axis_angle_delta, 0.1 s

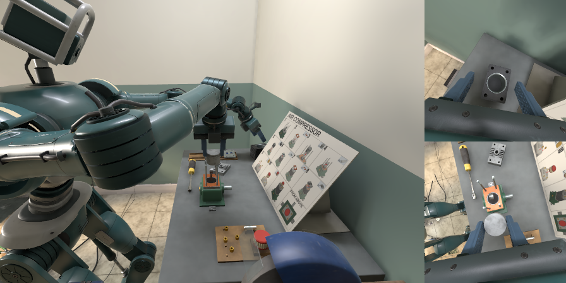R 464 -4 219, 0 36 -93, 100 -1 0, 41. L 713 386 113, 55 16 -82, 27 -96 -1, 78. Base. Camera 432 -598 497, 4 92 -38, 100 -5 -1

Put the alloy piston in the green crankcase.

right position: 0.0 0.4 0.0; rotation: 0.82 -0.56 -0.14 0.1; gripper: 3.4
